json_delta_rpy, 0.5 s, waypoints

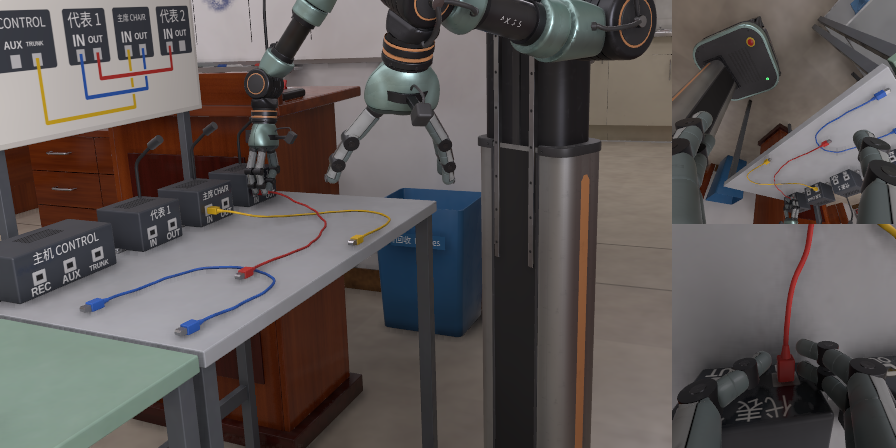R 106 -628 820, 13 8 -99, 82 55 15, 23, tips 0 -20 145, 12 19 146, -12 20 146. L 315 157 999, -7 -36 -93, 93 -36 7, 126, tips 0 75 145, 12 -74 147, -12 -74 147. Base. Camera 888 946 1194, -51 -82 -26, -84 54 -6

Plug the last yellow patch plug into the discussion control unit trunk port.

{"right": {"position": {"x": -7.6, "y": 41.1, "z": 30.2}, "rotation": {"roll": -0.5, "pitch": 0.6, "yaw": 7.3}, "grip": 0.22, "thumb": {"thumb_x": 0.0, "thumb_y": -3.0, "thumb_z": 1.0}, "index": {"index_x": 0.0, "index_y": 3.0, "index_z": 1.0}, "middle": {"middle_x": 0.0, "middle_y": 3.0, "middle_z": 1.0}}, "left": {"position": {"x": 0.1, "y": -0.7, "z": 0.1}}, "base": {"forward": 0.1, "left": -0.2, "turn_left": 0.0}}
